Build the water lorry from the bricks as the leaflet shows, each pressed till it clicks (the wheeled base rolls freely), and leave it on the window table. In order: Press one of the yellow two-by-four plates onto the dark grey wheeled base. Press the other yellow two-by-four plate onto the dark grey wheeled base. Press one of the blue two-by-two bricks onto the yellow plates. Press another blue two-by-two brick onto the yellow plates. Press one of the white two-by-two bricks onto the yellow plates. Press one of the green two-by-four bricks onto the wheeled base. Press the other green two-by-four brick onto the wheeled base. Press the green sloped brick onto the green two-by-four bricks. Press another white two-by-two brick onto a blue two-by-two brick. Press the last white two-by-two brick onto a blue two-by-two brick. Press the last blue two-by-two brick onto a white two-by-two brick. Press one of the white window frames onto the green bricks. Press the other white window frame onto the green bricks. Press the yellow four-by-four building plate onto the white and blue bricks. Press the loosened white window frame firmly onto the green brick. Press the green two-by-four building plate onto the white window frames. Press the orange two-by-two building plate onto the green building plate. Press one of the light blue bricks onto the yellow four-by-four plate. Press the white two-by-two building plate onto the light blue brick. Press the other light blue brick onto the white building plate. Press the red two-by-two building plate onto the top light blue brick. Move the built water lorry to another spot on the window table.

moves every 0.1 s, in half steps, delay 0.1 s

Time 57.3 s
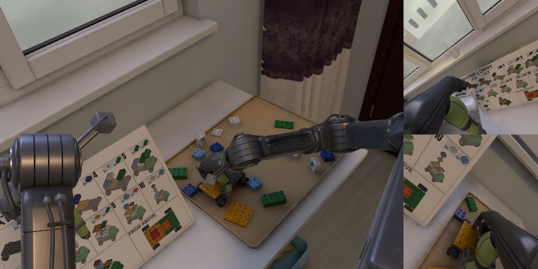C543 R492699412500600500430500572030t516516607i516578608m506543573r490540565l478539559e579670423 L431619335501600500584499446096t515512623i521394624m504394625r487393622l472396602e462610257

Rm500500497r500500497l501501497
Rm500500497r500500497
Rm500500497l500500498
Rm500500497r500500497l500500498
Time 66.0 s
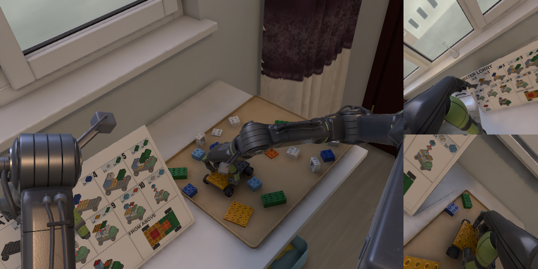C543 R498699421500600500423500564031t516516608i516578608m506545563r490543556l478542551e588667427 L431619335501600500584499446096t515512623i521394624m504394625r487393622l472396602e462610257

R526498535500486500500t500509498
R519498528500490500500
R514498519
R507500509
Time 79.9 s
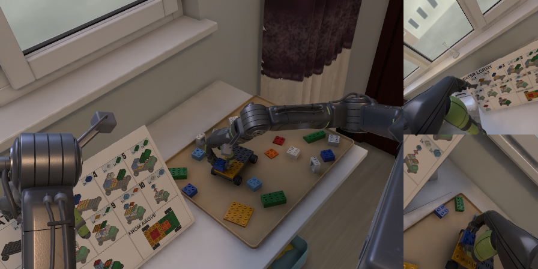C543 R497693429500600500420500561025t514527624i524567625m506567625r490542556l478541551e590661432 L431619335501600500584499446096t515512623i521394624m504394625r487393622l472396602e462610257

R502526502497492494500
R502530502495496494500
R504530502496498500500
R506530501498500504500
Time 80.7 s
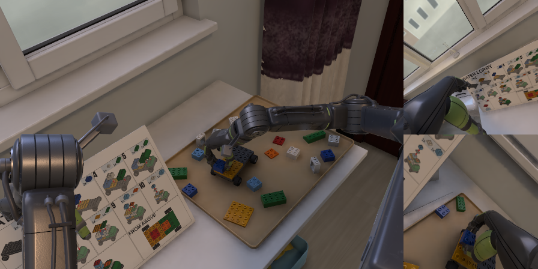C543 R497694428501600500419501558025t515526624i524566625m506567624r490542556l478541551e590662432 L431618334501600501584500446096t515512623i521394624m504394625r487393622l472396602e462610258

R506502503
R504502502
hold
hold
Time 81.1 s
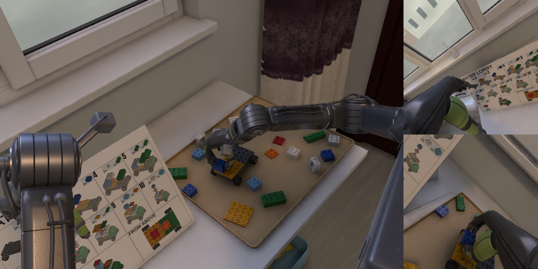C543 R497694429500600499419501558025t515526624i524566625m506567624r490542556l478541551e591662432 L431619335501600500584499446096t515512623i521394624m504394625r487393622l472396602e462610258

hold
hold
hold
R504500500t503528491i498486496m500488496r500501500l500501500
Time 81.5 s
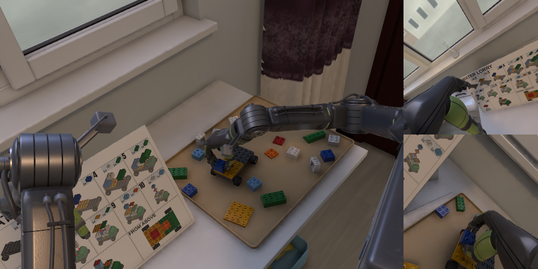C543 R497694428500600499419500558025t515526624i524566625m506567624r490542556l478541551e591662432 L431619335501600500584499446096t515512623i521394624m504394625r487393622l472396602e462610257

R504496500t501510498i499495499m500496499
Rt500499500i500501500m500501500r500499500l500499500
Rt500497500i500503500m499503500r500499500l500499500
Rt500495500i500505500m500505500
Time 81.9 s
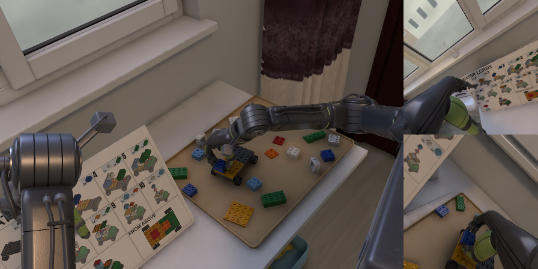C543 R498694428500600499419500558028t515525624i524567626m506568625r490543556l478542551e591662432 L431619335501600500584499446096t515512623i521394624m504394625r487393622l472396602e462610257

R500494500t500490500i500510500m500511500r500499504l500500503
R500484500t500492500i500508500m500508500l501499503
R496472496t500496500i500504500m500504500r500499507l501499506
R476468485500504500500
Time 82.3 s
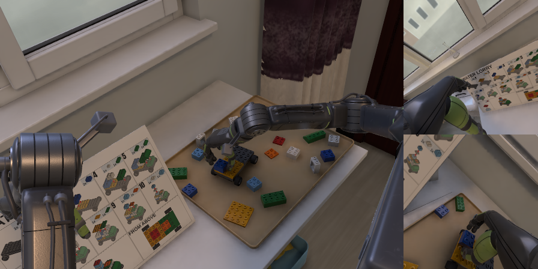C543 R498693428500600499419500558045t515517624i524576626m506577625r490541559l478540553e591661432 L431619335501600500584499446096t515512623i521394624m504394625r487393622l472396602e462610257

R453472473502508500500r500500504l501499504
R436492465502514500500l500500502
R431512459500518500500r500500502l500500502
R433524459500518500500e421508460
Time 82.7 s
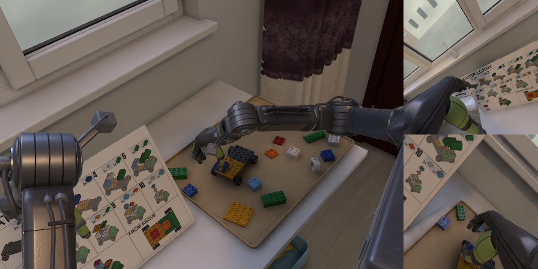C543 R488688424500600500422500563046t515516624i524577626m506577625r490541564l479539558e578662429 L431619335501600500584499446096t515512623i521394624m504394625r487393622l472396602e462610257

R442528464502516500500r500500502
R461524476502510502500
R480520486
R493510495500502500500
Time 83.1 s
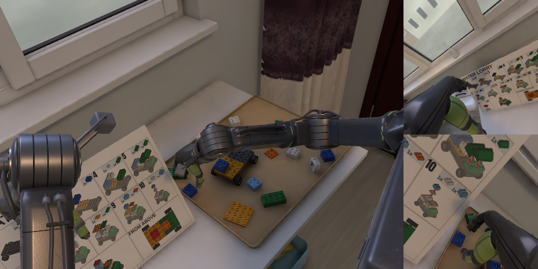C543 R475694416500600500430500571046t515516624i524577626m506577625r490540566l478539559e564664421 L431619334501600500584499446096t515512623i521394624m504394625r487393622l472396602e462610257

hold
hold
hold
hold
R502506500
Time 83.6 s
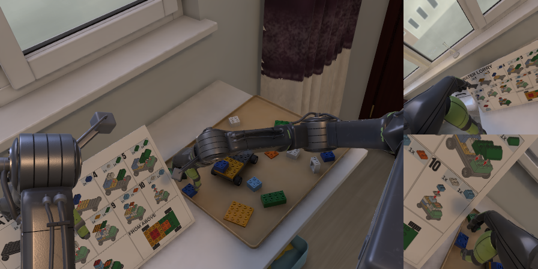C543 R474696415500600500431500572046t515516624i524577626m506577625r490541566l478539559e563664420 L431619335501600500584499446096t515512623i521394624m504394625r487393622l472396602e462610257

R502516500
R502526500500498502500
R502530500
R502524502
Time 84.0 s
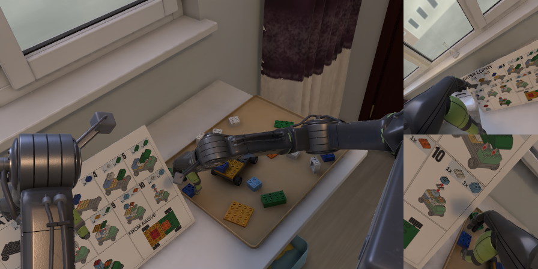C543 R474700415500600500430500571046t515516624i524577626m506577625r490541566l478539559e564666419 L431619335501600500584499446096t515512623i521394624m504394625r487393622l472396602e462610257

R502514500
R502506500
R502500500
hold
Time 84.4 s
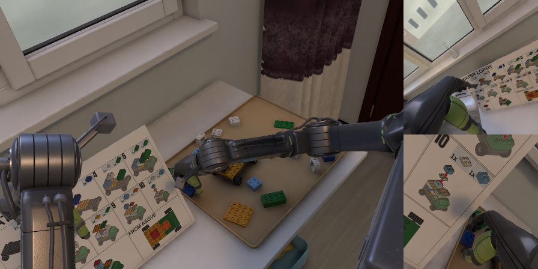C543 R474704415500600500430500571046t515516624i524577626m506577625r490541566l478539559e565667418 L431619335501600500584499446096t515512623i521394624m504394625r487393622l472396602e462610257

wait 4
R502496502
hold
hold
hold
Rt500505500i500494500m500496501
hold
Rt500505500i500494500m500495500
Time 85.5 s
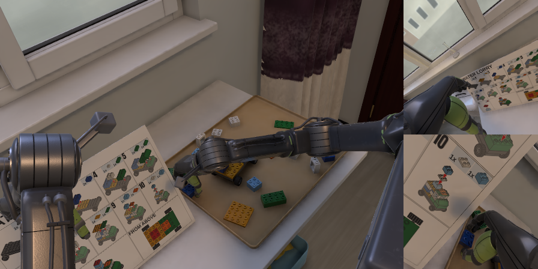C543 R474703416500600500430500571042t515518624i524574626m506575625r490541566l478539559e565667418 L431619335501600500584499446096t515512623i521394624m504394625r487393622l472396602e462610257

Rt500504500i500494500m500494500
Rt500504500i500494500m500494500
Rt500504500i500494500m500495500
Rt500501500i500498500m500494500
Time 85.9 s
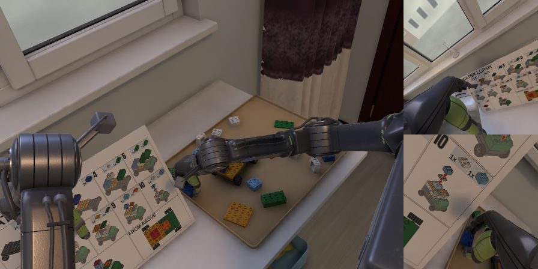C543 R474703416500600500430500572030t515523625i524567626m506569626r490541566l478539559e565667418 L431619335501600500584499446096t515512623i521394624m504394625r487393622l472396602e462610257

Rt500499500m500494500
Rt501507499i499495499m500497499
Rt502523494i498488497m500493496r500500497l501500498
Rt503536487i498483494m499487493
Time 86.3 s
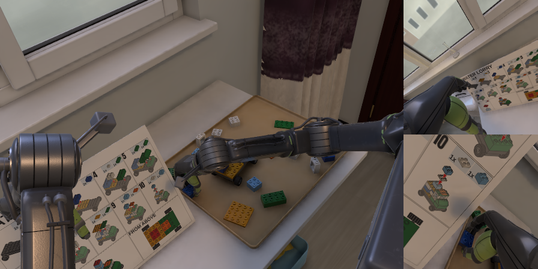C543 R474703416500600500430500571028t515522625i524565626m506565626r490541566l478539559e565667418 L431619335501600500584499446096t515512623i521394624m504394625r487393622l472396602e462610257

Rt504538485i498481493m499484493l501500497
Ri497480492r500500497
Rm499483493l501500498
R502494500r500500497l500500498
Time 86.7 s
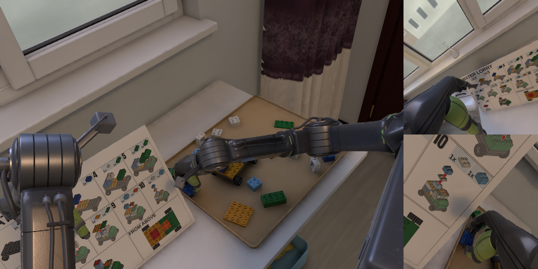C543 R474703416500600500430500571025t514525624i524565626m506566625r490540562l479539556e565667418 L431619335501600500584499446096t515512623i521394624m504394625r487393622l472396602e462610257

R502488500r500500497l500500498
R504478500
R504470502r499500497l500501498
R510460503500492500500
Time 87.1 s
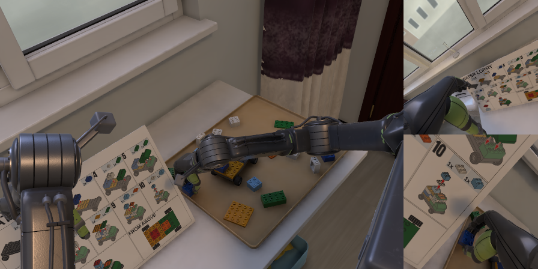C543 R474700415500600500430500572025t514525624i523565626m505565625r491540560l479539554e565667419 L431619335501600500584499446096t515512623i521394624m504394625r487393622l472396602e462610257

R521452506500478500500
R529454509500466500500r500501498l500501498
R533464508498454500500
R535476508498444500500e553474542
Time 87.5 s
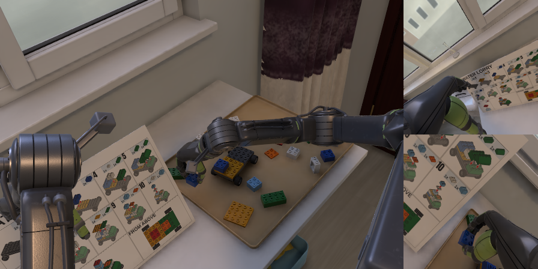C543 R478691417500600500417499556025t514525624i523565626m505565625r490541557l478541552e569663424 L431619335501600500584499446096t515512623i521394624m504394625r487393622l472396602e462610257

R535484508500442500500
R533486508500442500500r500502499l500501500
R531488507498442500500
R531490507498442500500
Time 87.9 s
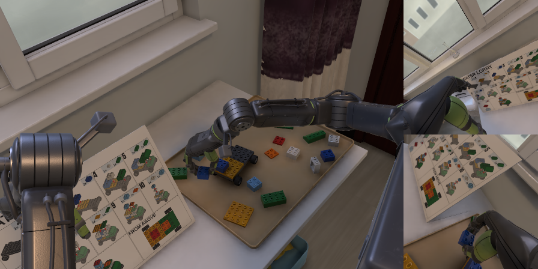C543 R486688418500600500401500515025t514525624i523565626m505565625r490542556l478542551e580658432 L431619335501600500584499446096t515512623i521394624m504394625r487393622l472396602e462610257

R531492509500442500500
R531492509500442500500
R531492509500442500500
R533494506498442500500
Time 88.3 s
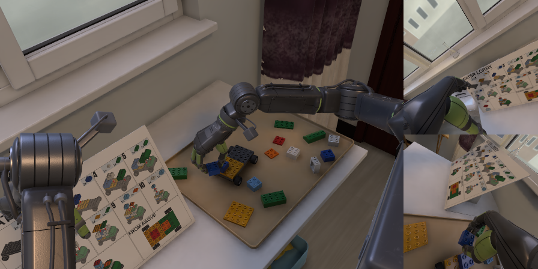C543 R492686420500600500404500472025t514525624i523565626m505565625r490543556l478542551e587653436 L431619335501600500584499446096t515512623i521394624m504394625r487393622l472396602e462610257

R535496506498440500500
R535498508500442500500
R537500508500446500500
R537508506500454500500
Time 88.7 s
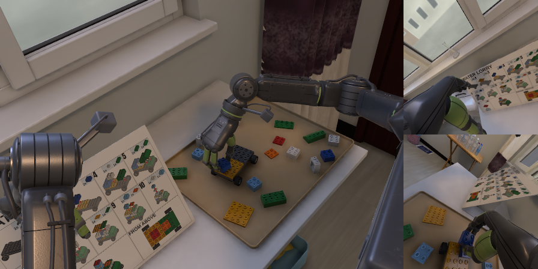C543 R499686422500600500425500434025t514525624i523565626m505565625r490543556l478542551e589651438 L431619335501600500584499446096t515512623i521394624m504394625r487393622l472396602e462610257

R533520506500466500500
R523526504500480500500
R510524501500492500500
R502514500t503536486
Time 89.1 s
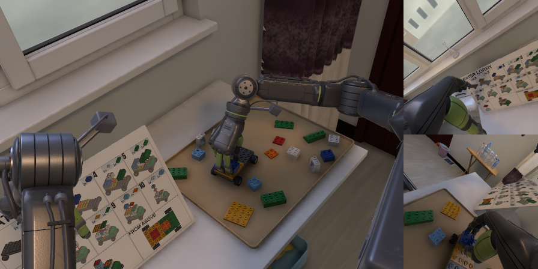C543 R505691423500600500442500419025t514525624i523565626m505565625r490543556l478542551e590652438 L431619335501600500584499446096t515512623i521394624m504394625r487393622l472396602e462610257

hold
R502500500
hold
hold
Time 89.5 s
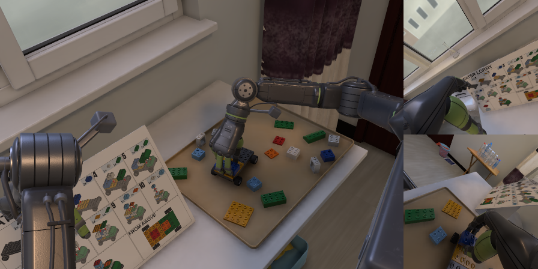C543 R505692423500600500442500419025t513525624i523565626m505566625r490543556l478542551e590652437 L431619335501600500584499446096t515512623i521394624m504394625r487393622l472396602e462610257

R498496500498502498500
R496498502496502496500
R496498502498502498500
R498500500
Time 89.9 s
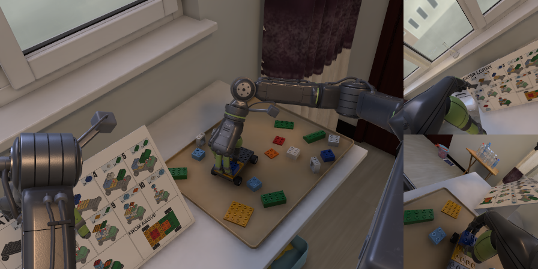C543 R505692424502600498441499419025t513525624i523565626m505566625r490543556l478542551e589652437 L431619335501600500584499446096t515512623i521394624m504394625r487393622l472396602e462610257

R500500498
R500502498
R498504498
R500504498
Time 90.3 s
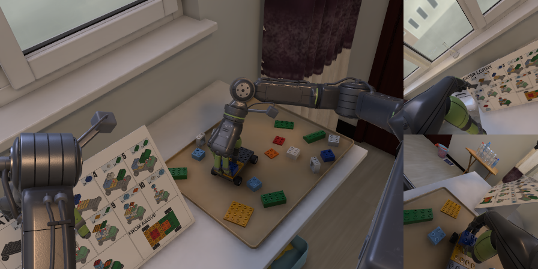C543 R504693424501600498440499420025t513525624i523565626m505566625r490543556l478542551e588653437 L431619335501600500584499446096t515512623i521394624m504394625r487393622l472396602e462610257

R502502498500496500500
R504502500500494500500
R502502500500502500500
R500502502500510500500
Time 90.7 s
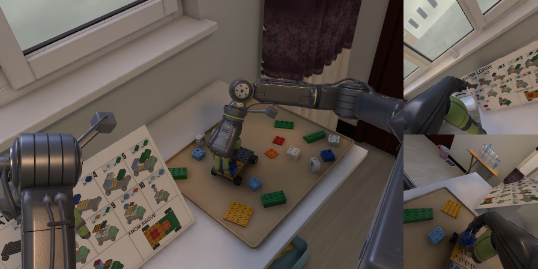C543 R504693424501600498442499419025t513525624i523565625m505566625r490543556l478542551e588653437 L431619335501600500584499446096t515512623i521394624m504394625r487393622l472396602e462610257

R502510500502506498500
R502518498504498498500
R502526498506496495500
R502528500506498495500
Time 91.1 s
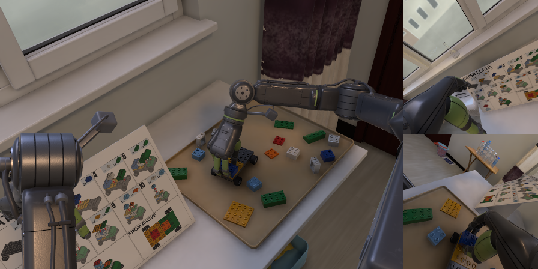C543 R504694423502600499440501420025t513525624i523565625m505565625r490543556l478542551e588653437 L431618334501600500584500446096t515512623i521394624m504394625r487393622l472396602e462610257

R504530504500500496500t506537485i498480493
R505528506494500497500
R507528505496500502500
R508526503503500506500
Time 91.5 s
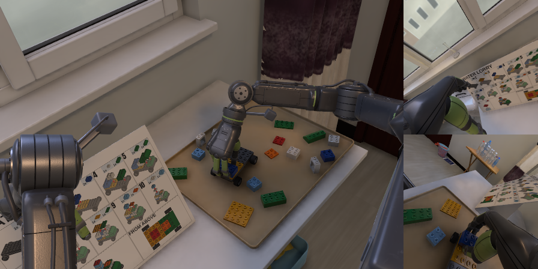C543 R503694423502600498440500420025t514525624i523564625m505565624r490543556l478542551e587653436 L431618334501600501584500446096t515512623i521394624m504394625r487393622l472396602e462610258

R508514503502500502500
R504502504498500496500
R504502502
R504502500498500498500
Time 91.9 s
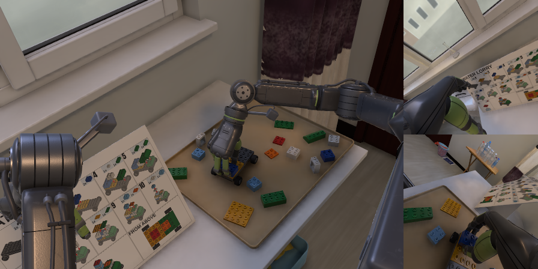C543 R504694424501600499440500420025t514525624i523565625m505565625r490543556l478542551e588653437 L431619335501600500584499446096t515512623i521394624m504394625r487393622l472396602e462610258

hold
hold
R502500498t504528491i498485495m500487495
R502498498t501510498i499495499m500495499
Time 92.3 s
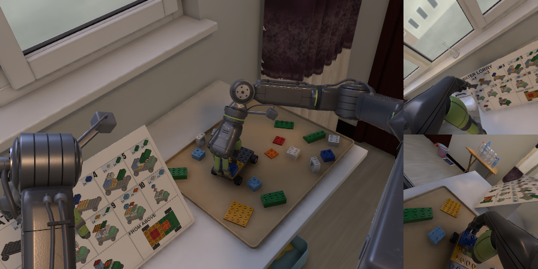C543 R504694424501600498440499420025t514525624i523565625m505565625r490543556l478542551e588653437 L431619335501600500584499446096t515512623i521394624m504394625r487393622l472396602e462610257

Rt500499500i500501500m500501500
R502498500t500497500i500503500m500503500
Rt500496500i500505500m500505500
R502494500t501497500i500507500m500506500r500498504l501498503
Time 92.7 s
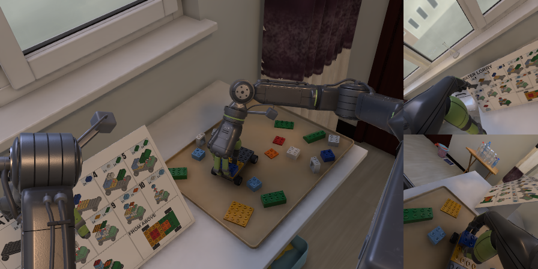C543 R504694424501600498440499420031t514522624i523567626m505568625r490543556l478542551e588653437 L431619335501600500584499446096t515512623i521394624m504394625r487393622l472396602e462610257

R502480502t501499500i500505500m501504500r500499504l500499503
R503466510t501501500i501502500r500498507l500499504
R507466542500508500500m501500500l500499502
R510472573500516500500r500500504l501498504e508474513
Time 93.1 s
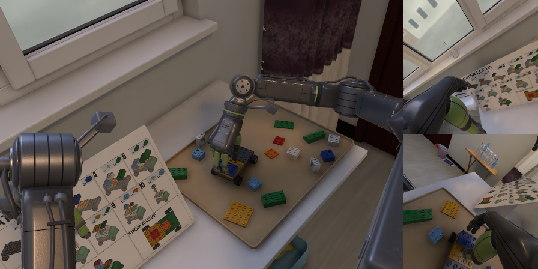C543 R504689426501600498440499420037t514520624i524572626m506572625r490541561l478541555e588652437 L431619335501600500584499446096t515512623i521394624m504394625r487393622l472396602e462610257

R512484589500524500500r500500502
R512498591502528500500r500500502l501499503
R512506591502532502500t500501500r500500502
R510510589502534502500r500500502l500500502
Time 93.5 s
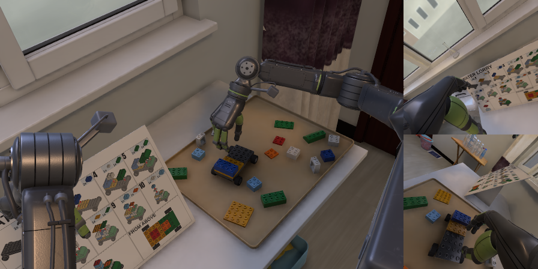C543 R506687446501600498426500433036t515521624i524572626m506572625r490541565l479539558e590648440 L431619335501600500584499446096t515512623i521394624m504394625r487393622l472396602e462610257

R511512585502536500500
R511510585502536500500
R512512587502534500500
R510512587502532500500
